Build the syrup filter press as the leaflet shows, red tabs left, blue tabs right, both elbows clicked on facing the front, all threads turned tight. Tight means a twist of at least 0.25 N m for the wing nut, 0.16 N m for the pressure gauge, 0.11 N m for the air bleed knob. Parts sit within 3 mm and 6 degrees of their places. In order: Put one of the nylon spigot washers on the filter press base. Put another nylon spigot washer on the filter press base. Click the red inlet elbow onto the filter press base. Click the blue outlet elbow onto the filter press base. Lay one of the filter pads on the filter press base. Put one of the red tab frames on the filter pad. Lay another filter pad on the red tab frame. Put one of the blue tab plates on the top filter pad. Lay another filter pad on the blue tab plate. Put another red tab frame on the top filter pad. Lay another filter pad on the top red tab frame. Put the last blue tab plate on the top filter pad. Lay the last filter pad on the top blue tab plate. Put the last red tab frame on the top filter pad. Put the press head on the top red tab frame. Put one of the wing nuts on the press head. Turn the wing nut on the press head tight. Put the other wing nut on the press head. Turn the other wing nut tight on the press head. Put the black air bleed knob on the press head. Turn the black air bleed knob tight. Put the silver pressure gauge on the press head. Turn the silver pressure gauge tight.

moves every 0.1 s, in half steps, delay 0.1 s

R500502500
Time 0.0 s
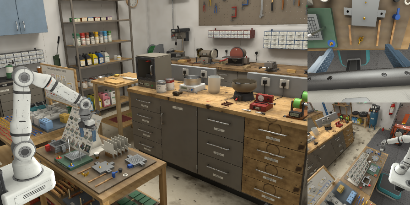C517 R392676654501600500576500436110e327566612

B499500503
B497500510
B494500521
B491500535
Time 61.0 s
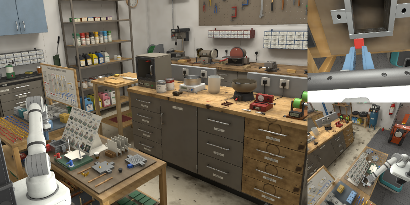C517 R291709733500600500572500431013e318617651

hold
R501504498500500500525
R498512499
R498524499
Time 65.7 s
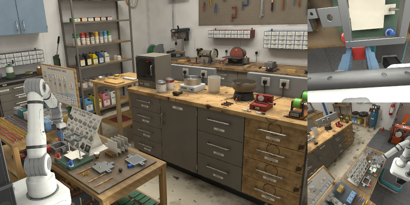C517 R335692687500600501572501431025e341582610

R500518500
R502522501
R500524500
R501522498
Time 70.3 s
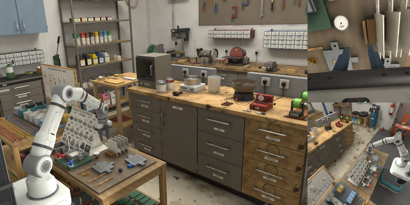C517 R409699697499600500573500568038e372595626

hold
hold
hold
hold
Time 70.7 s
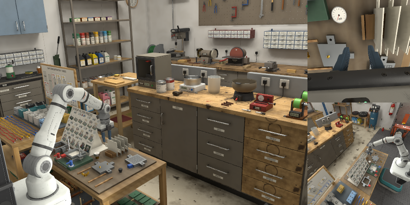C517 R412699696500600500570500572038e373595625

R509504522500500500480
R519508544
R528518563
R529524564
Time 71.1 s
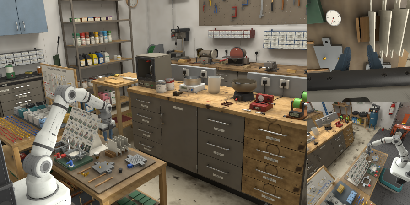C517 R414700702500600500570500572030e374597629

R519536544500500500500
R509548522
R502546504
R500538500
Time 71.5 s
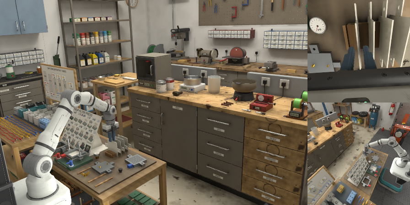C517 R418708709500600500570500572018e379606637

R498522499
hold
hold
hold
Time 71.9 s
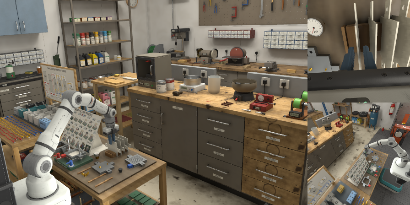C517 R418712709500600500570500572018e379608639

R500502500500500500482
hold
hold
hold
hold
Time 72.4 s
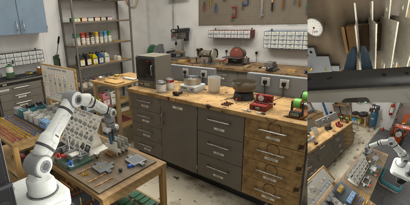C517 R418712709500600500570500572003e379608639

hold
R501498498
R502482501501500498500
R502466501505500496500
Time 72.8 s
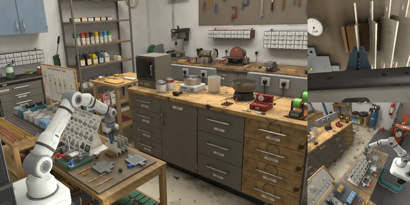C517 R418710709500600500570500572002e379607638

R500454503508500496500
R503450502509500494500
R505448504509500494500
R502450501508500493500
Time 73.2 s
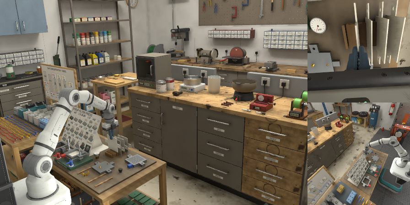C517 R418700710503600505570494572002e377602633

R500450500503504492500
R500450497501510488500
R494450485496518482500
R481452466488524476500
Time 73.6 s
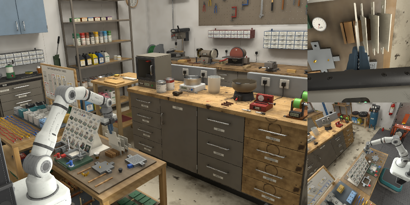C517 R418691709510599507572488568002e374598630

R466472442478530469500
R454492425473534460500
R444506421473532452500
R438508429478526446500
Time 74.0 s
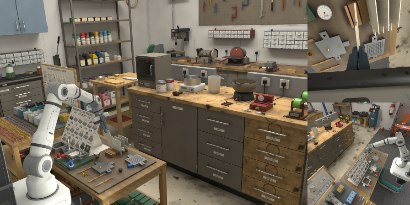C517 R411685697533594488582478553002e364592626

R433508442486516439500
R430506457494506438500
R426504472504498438500
R426504482511490438500
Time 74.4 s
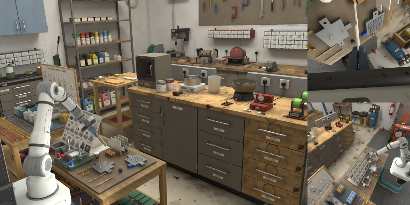C517 R394687686571567478568445548002e348590627

R428504493518482443500
R428502499524474448500
R430502503529468454500
R429504504533464460500
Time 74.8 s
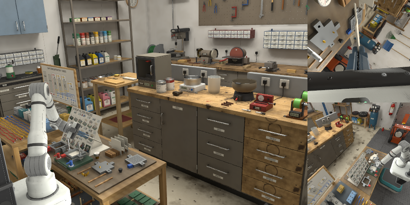C517 R381687685592540496537420547002e337592629

R428504506535460466500
R428504506538456473500
R427506508538454483500
R427506508539452492500
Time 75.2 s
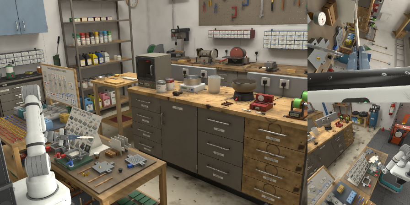C517 R364687687592513536503404527002e323596631

R425506506538450499500
R426510505535450504500
R439520504525458506500
R456528502515470506500
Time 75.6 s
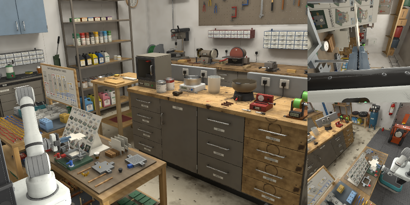C517 R349689688575501566499400503002e314599632

R479520502508484503500
R492510501
hold
hold
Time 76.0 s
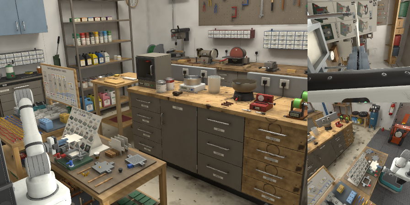C517 R346692688570500572500400499002e312601633

R503504500500498500500
R506510499
R504518498
R501524498
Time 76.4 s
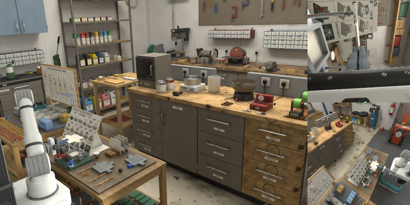C517 R346693688569500572500400500002e312602634

R500526500
R500526500
R500522500
R500518500
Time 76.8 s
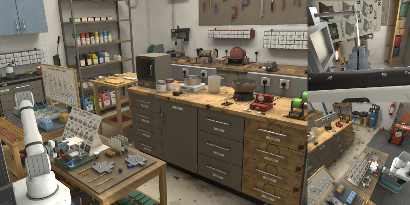C517 R346698688569499572500400499002e310607639

hold
hold
hold
R500522500
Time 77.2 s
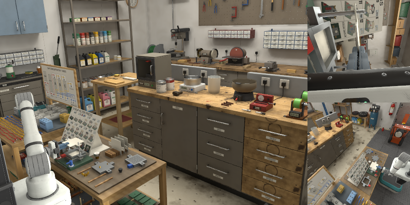C517 R346699688569500572500400499002e309608640

R500540500
R500554500495500504500
R500554500490500510500
R500548500484500515500
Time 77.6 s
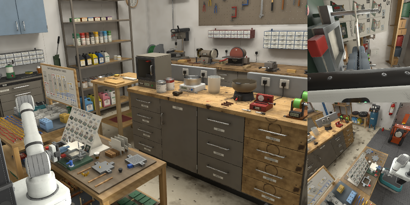C517 R347707688569502572502400502002e307613644

R500536500482500517500
R501524498485500514500
R500516500490500510500
R500510500495500506500
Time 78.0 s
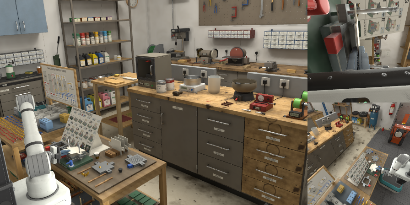C517 R346714688568517571512401512002e308612643

hold
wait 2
R500502500498500499511
hold
hold
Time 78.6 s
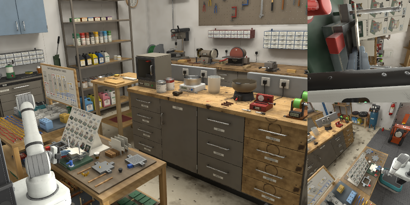C517 R346714688568519571513402514002e309611643

hold
hold
hold
R493500492498498499500
R477496478496492499500
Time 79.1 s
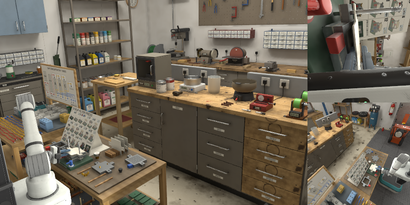C517 R346714688568519571513402514013e309611642

R480488460491496496500
R504478448486508492500
R540470443482526491500
R574466441481542496500
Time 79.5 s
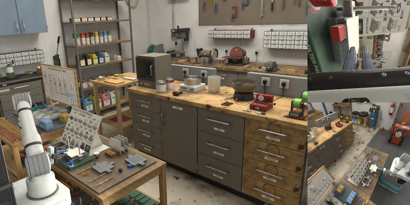C517 R344711681568522570510403520013e306607637

R593464442482554501500
R596466445483558510500
R591472448486560515500
R588480453490560520500
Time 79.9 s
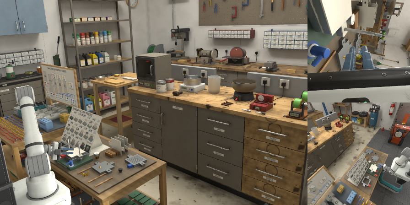C517 R361704669587530540520406528013e318596629

R586488462493560522500
R584492468496558525500
R580498473500558527500
R578504479503556530500
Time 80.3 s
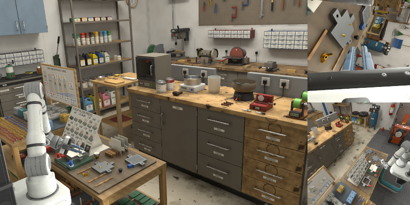C517 R379700660589546500545413520013e334589624

R578510486504554531500
R579516492508552533500
R581518496511550536500
R584520498515548536500
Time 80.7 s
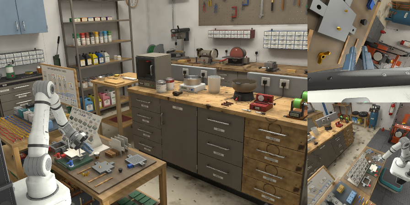C517 R396702657570565470567426495013e349588623

R586522502520546537500
R589522504524544535500
R594520508528540533500
R596520509533536530500
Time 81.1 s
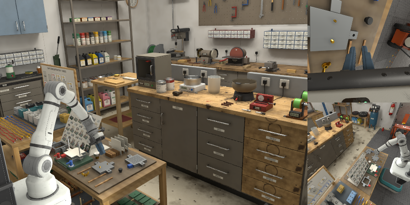C517 R414706657538584462576448461013e365590621

R599520512537532528500
R600518513538528523500
R602518514538526519500
R601520516539522514500
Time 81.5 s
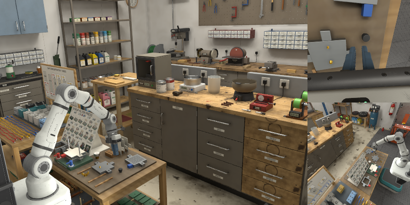C517 R437710659509598482570480432013e385595616

R583528512532518511500
R551540506518510509500
R520538503506504505500
R504522501
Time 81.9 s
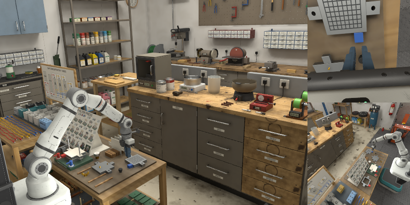C517 R452716661500600499563500423013e396601616

hold
hold
hold
R500512500500500500525
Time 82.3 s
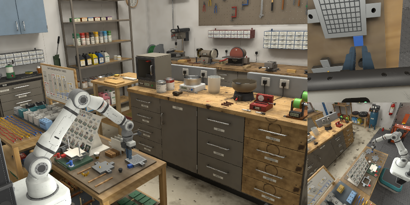C517 R452717661500600500563500423013e396601616

R500522500
R502530501
R500532503
R500538503
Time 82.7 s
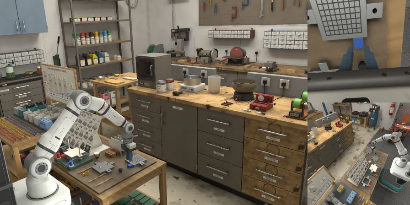C517 R452722661500600500563500423031e398604617

R500542500
R501540498
R500534500
R500522500
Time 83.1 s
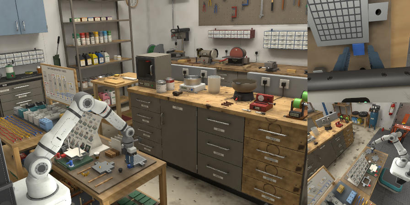C517 R453730661500600499563500423038e401607620

hold
hold
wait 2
R498502499500500500462
hold
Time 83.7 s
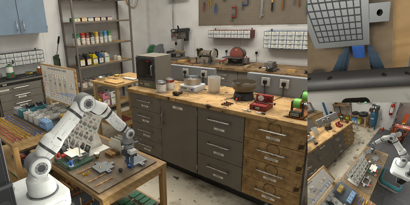C517 R453731662500600500563500423038e401608620

hold
hold
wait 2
R500498500
R500478500
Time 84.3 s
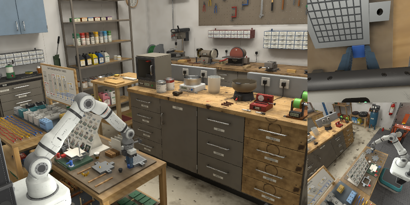C517 R452731661500600500563500423025e401608620

R496452502
R479426504
R458412506504498498500
R441406508
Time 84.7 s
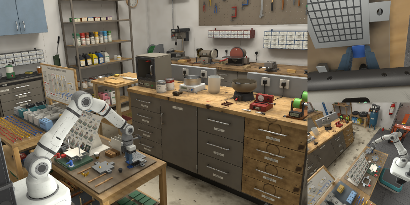C517 R451723662500600499563499422025e397603618

R433408510501496498500
R426412509
R420418510502496501500
R414426511
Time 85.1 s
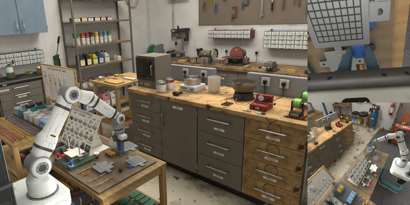C517 R435702664501600499565499424025e379589610

R408438513503498500500
R398454513501498498500
R392468514500496500500
R389482514502496501500
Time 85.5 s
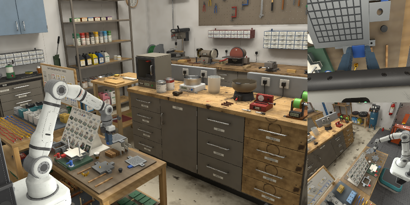C517 R415690667501600499567499425025e366582604

R388492516
R386498515503498500500
R386500515503496500500
R386500515
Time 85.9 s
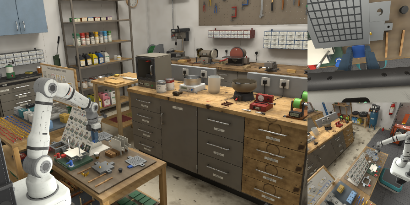C517 R392688670501600499568499427025e356579600

R386500515502498501500
R385500516502496501500
R385500516
R386500515503498500500
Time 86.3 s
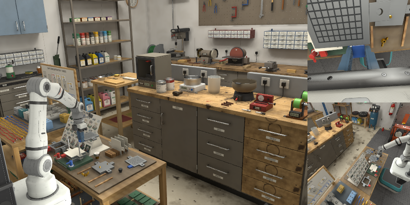C517 R371688673501600499570499429025e351579599

R392502514503498500500
R413512512
R443522510502498501500
R474518505
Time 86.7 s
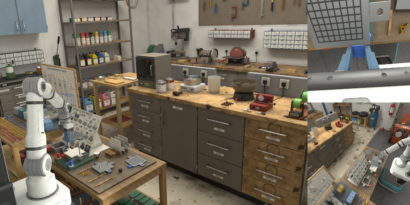C517 R348690676501600500571499430025e345579600

R490508503
hold
R500500500503500500500
hold
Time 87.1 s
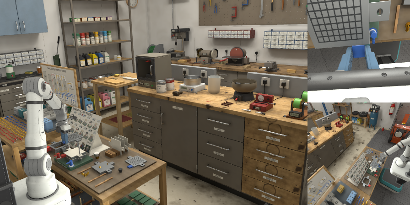C517 R346691676500600500572500430025e344579601

R502502501504500498500
R500508500
R500514500
R500518500
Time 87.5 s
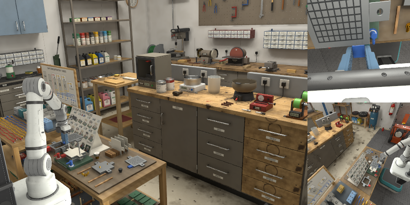C517 R346692676501600501572500430025e344579602

R500522500
R500524500
R500522500
R500516500503502500500
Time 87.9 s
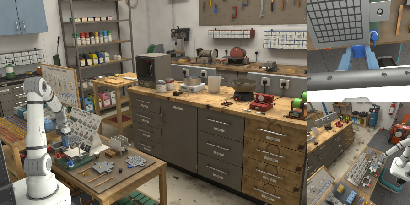C517 R346697676501600500572500430025e344580605

R500508500
hold
hold
hold
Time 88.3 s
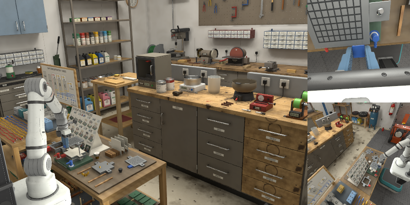C517 R346699676501600501571500430025e344580605

R500520500
R500542500
R500558500
R500560500
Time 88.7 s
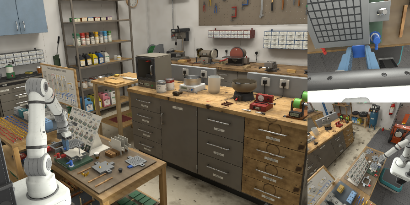C517 R346704676501600501571500430025e344581608

R501558498
R500552500
R500538500
R500522500
